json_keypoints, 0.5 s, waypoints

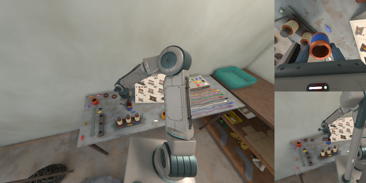R 398 267 174, -5 -16 -99, 93 -36 1, 57. Base. Head 6 49. Camera 2 158 809, 66 7 -75, 10 -99 0
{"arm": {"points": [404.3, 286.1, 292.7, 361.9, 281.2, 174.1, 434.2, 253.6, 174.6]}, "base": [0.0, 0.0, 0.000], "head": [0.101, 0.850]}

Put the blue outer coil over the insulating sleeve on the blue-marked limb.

{"arm": {"points": [363.1, 212.2, 320.4, 324.3, 209.1, 201.9, 384.7, 179.2, 202.1]}, "base": [-0.1, 0.0, 0.000], "head": [0.103, 0.851]}
